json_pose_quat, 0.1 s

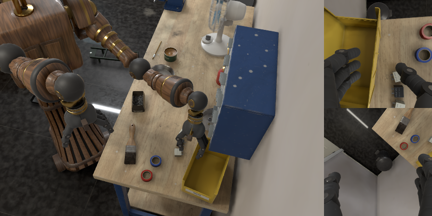R 680 11 436, 0 0 -100, 0 100 0, 126, tips 0 -75 145, 23 74 147, 0 74 147, -23 74 147. L 790 372 164, 33 -26 -91, -77 -62 -11, 60, tips 0 40 145, 23 -38 146, 0 -38 146, -23 -38 146. Camera 1220 -35 1253, -50 31 -81, 50 86 1
{"right": {"position": [0.680, 0.011, 0.436], "rotation": [0.000, 0.000, -1.000, 0.000], "gripper": 0.126, "thumb": [0.000, -0.075, 0.145], "index": [0.023, 0.074, 0.147], "middle": [0.000, 0.074, 0.147], "ring": [-0.023, 0.074, 0.147]}, "left": {"position": [0.790, 0.372, 0.164], "rotation": [0.044, 0.876, -0.431, 0.213], "gripper": 0.060, "thumb": [0.000, 0.040, 0.145], "index": [0.023, -0.038, 0.146], "middle": [0.000, -0.038, 0.146], "ring": [-0.023, -0.038, 0.146]}}

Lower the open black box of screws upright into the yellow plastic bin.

{"right": {"position": [0.679, 0.011, 0.436]}, "left": {"position": [0.789, 0.372, 0.156], "rotation": [0.040, 0.876, -0.432, 0.213]}}
